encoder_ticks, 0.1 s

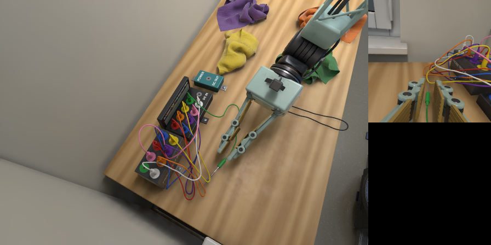R joints -4 63 102 102 62 16, 880 347 61, 25 88 -40, 96 -27 -1, 20. Torso joints 183. Base. Camera 825 552 615, 34 -36 -87, -87 -47 -14
2006,2769,3204,3213,2753,2235,20,183,0,0,2048

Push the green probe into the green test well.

2002,2781,3200,3227,2752,2221,20,183,0,0,2048
